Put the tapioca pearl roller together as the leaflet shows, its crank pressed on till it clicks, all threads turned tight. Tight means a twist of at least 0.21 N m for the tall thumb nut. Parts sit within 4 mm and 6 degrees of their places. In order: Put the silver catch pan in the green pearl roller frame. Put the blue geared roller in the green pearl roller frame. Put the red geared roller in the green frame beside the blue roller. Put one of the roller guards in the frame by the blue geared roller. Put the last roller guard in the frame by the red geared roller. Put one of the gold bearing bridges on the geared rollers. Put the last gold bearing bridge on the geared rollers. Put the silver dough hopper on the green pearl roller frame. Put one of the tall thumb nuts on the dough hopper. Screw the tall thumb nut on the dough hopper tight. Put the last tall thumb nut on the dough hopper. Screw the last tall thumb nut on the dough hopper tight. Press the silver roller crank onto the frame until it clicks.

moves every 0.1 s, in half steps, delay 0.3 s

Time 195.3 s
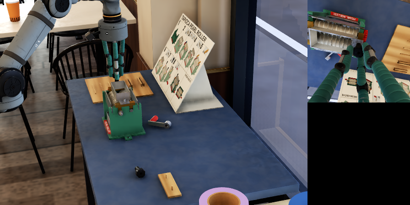C526 R464676675500600501410499544026e424599632

R500500498498604500500
R500500498498604500500e500508500
R501500496500604500500
R501500496500602500500
R500500498498604500500
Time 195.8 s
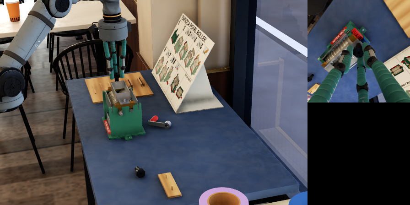C526 R464676675500600500489500599026e424599632

R500500498500604500500
R500502498500604500500
R500502498498602502500e504514501
R501502496500602502500
R501502496500604500500
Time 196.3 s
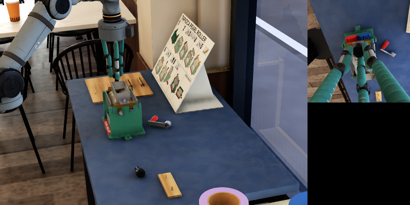C526 R464676675500600500577500564026e424600632

R500502498498604500500
R500502498498604502500
R500502498500604500500
R501502496498596500500
R501502496498560502500
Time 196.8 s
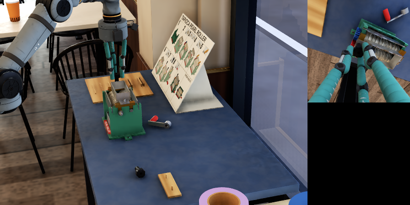C526 R464677675500600500596500471026e424602631

hold
hold
hold
R501502496500490500510
R501502496500476500509
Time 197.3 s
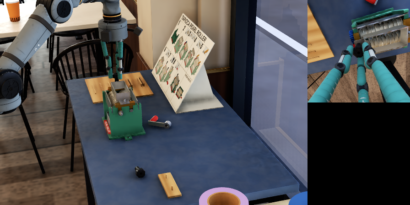C526 R464677675500600500565500424026e424603631

R501502496498442502500e502504502
R500500500498408502500
R499500504500394500500
R500500502500392500500
R500498500500392500500
